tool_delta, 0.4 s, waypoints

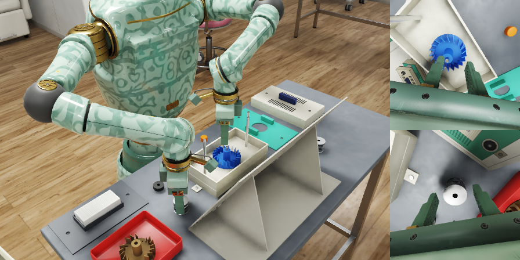R -57 697 668, 1 100 0, -1 0 -100, 62. L 68 627 847, 0 100 -1, 8 1 100, 38. Base. Camera 1536, -2 58 81, 100 3 0

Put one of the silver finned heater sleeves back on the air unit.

R500499509500500500500 L547583504500501550502 B500500500
